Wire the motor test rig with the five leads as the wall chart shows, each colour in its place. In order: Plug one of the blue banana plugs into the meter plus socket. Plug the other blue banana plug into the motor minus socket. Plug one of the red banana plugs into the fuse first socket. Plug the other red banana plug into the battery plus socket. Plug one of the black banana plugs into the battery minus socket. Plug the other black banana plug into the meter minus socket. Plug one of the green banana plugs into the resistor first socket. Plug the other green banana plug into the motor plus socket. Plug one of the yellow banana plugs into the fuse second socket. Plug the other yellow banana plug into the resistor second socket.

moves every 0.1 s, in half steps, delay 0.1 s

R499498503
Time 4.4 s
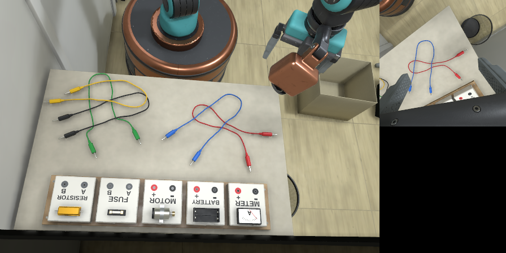C568 R576634345500600500592500462110

R496496506494500500500
R489496511485500500500
R480494519470500500500
R470496526454500500500
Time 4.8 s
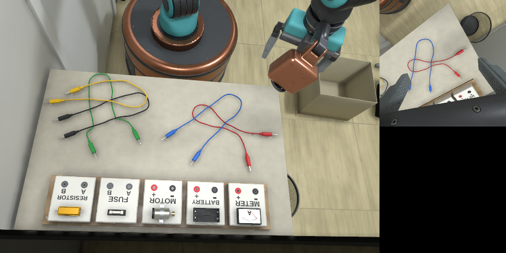C568 R575634345500600496592498462110

R460492533439500501500
R453490537428500502500
R452488539428500502500
R455488539430500501500
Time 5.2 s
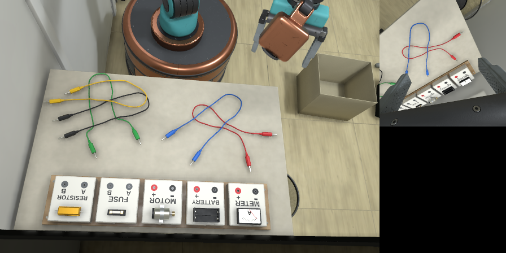C568 R569634350499593463592487464110

R464490534443500500500
R473492525456500500500
R482494517472500500500
hold
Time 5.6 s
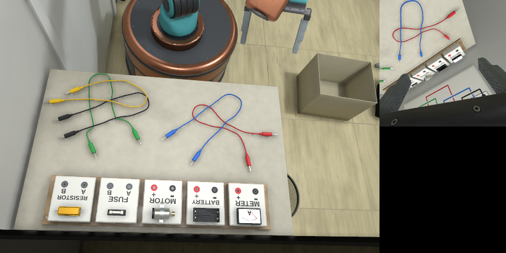C568 R563632355499577436592476470110

R496496505494500501500
R499498503
hold
hold
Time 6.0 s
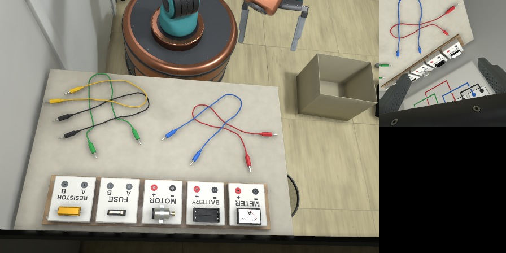C568 R562632355499575433592475471110

hold
hold
R500496504
hold
hold
R500496504
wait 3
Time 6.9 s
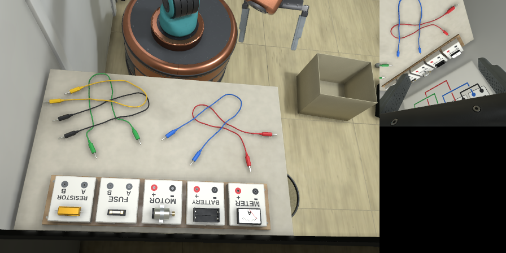C568 R562632356498575433592476471110

E502503
E511521
E526551
E543584
E555609
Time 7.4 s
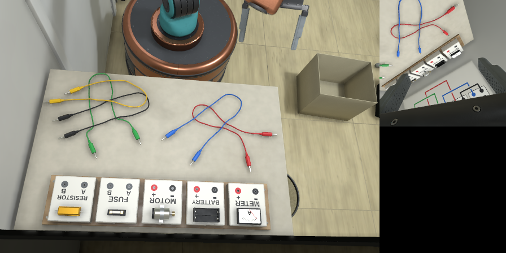C568 R562632356498575433592476471110

E559617
E554606
E540578
hold
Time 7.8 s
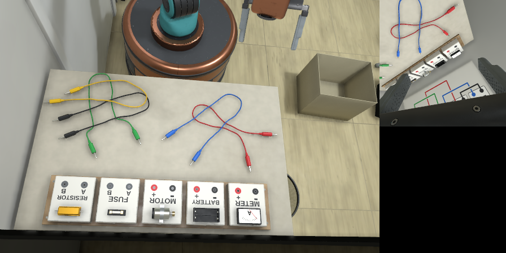C568 R562632356498575433592476471110

hold
hold
hold
hold
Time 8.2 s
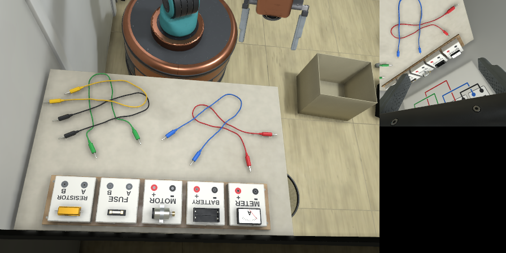C568 R562632356498575433592476471110

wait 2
R493508492501490510460
R486518481503480522460
R477532467508464539460
R470542456510452553460
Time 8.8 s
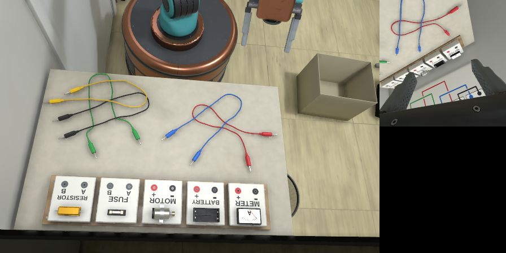C568 R561634354498575434596483477078

R464550448514436567460
R462554443517426576468
R459552442520418579500
R460552443523414582500
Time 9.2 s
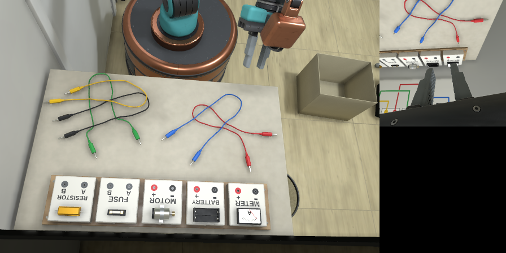C568 R555642345492578438597520512026

R460550445523410580500
R460550446525410579500
R461550447527408576500
R460550447528408574500
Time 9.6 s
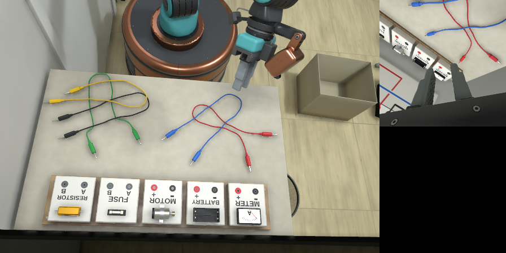C568 R549651335485581443561553559026

R462550448529406572500
R461552448531406570500
R462554448535406569500
R462558449535406568500
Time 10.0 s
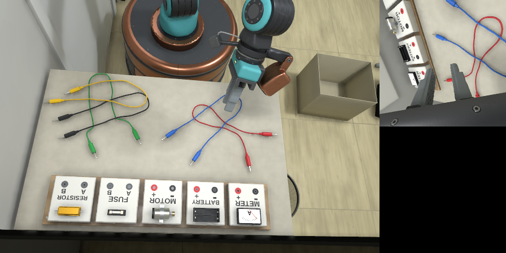C568 R543660326480583448498553585026

R462562447537404565500
R461566448538406562500
R463568453538414555500
R468566458534426546500
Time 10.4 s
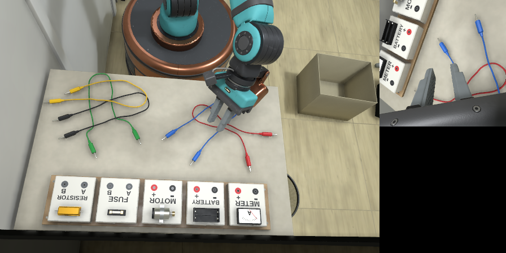C568 R537671317476585454439523576026

R475558466525450532500
R480548475516472518500
R488530484509490508500
hold
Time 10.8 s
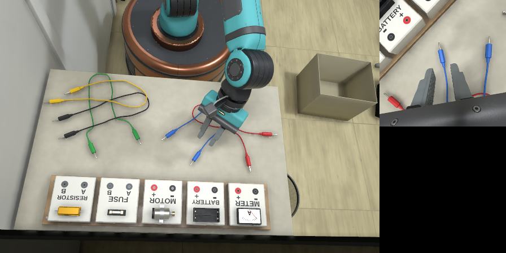C568 R533681312473587459418501557026

hold
hold
hold
R496510498
R493522490
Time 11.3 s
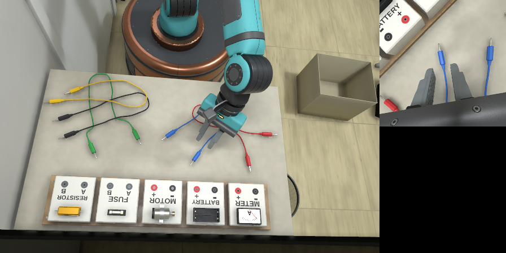C568 R532682311472587460418500557026

R490538482500498500500
R488544479
R486544480
R486540483
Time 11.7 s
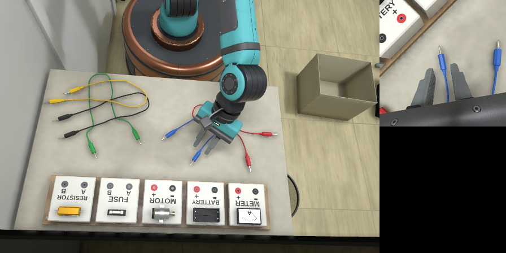C568 R531688308473587460417500556026

R488532486
R492522491
R495512496
R496506498
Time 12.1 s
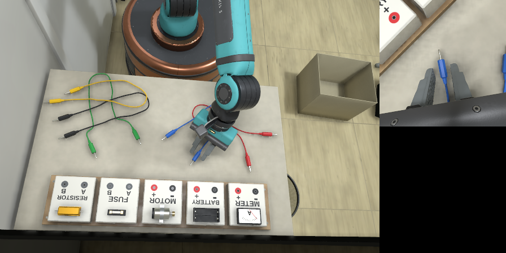C568 R529694305473587460417500556026

hold
hold
R499498503500500500474
hold
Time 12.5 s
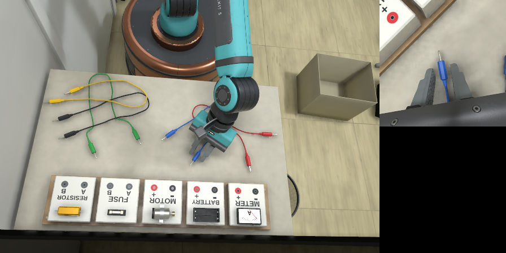C568 R529694305473587460417500556024

hold
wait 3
R503478501495504496500
R509458499488510489500
R517438496475526474500
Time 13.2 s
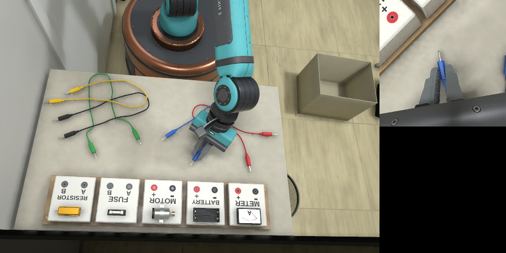C568 R529694305473587460417500556010

R527430493465542456500
R538428487457558440500
R545430482454566426500
R549434478455570417500
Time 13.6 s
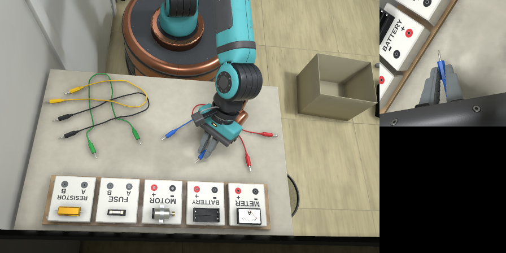C568 R533684303481584450433526570010

R551438476457572412500
R551444472462572406500
R548450469466572404500
R545456465471570401500
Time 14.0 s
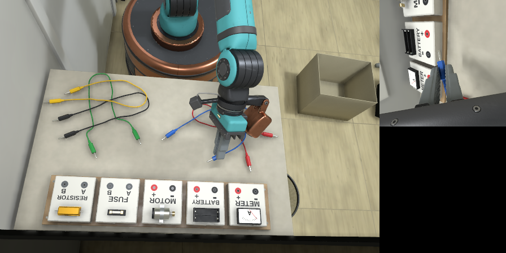C568 R542674299496576435487564576010

R542464464473568399500
R540470461477566396500
R536476458480564394500
R530482456483560393500
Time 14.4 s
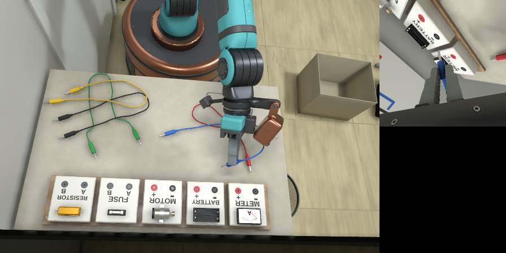C568 R549668293507564423553563557010

R527490455487558395500
R520504454490550406500
R516520455495542422500
R509534463499528449500
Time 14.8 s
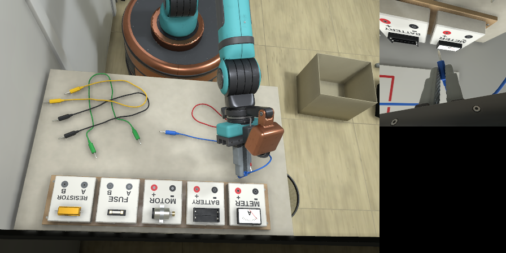C568 R554667285514551415594521528010

R506538475502514474500
R502528488
R501516496502502498500
hold
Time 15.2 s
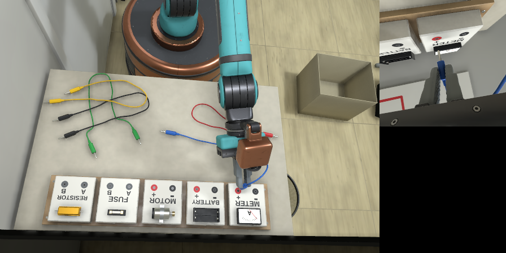C568 R555673280514548413599500516010

hold
hold
hold
R502498502
R502500502
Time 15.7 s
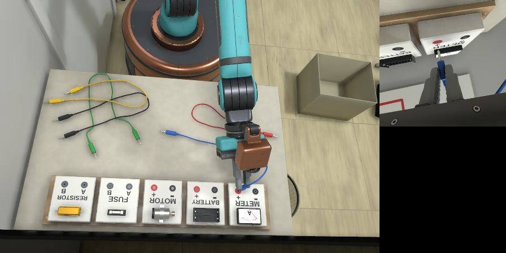C568 R555674280514548414599500516010

hold
R502498502
hold
hold
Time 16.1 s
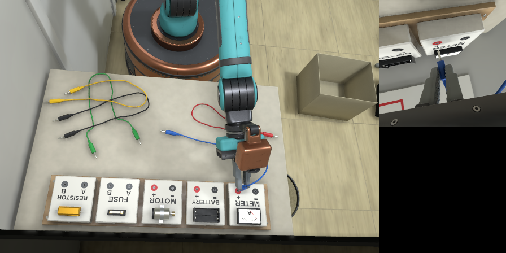C568 R555674280514548414599500516010

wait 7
R502498502
hold
hold
hold
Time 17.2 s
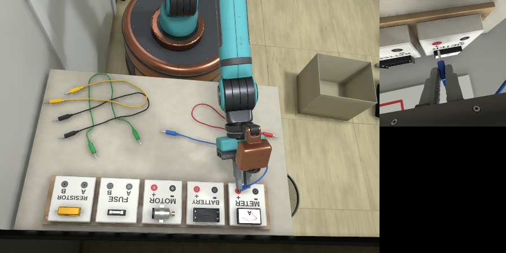C568 R555675279514548414599500516010

hold
hold
R500496502
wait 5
R500494502
hold
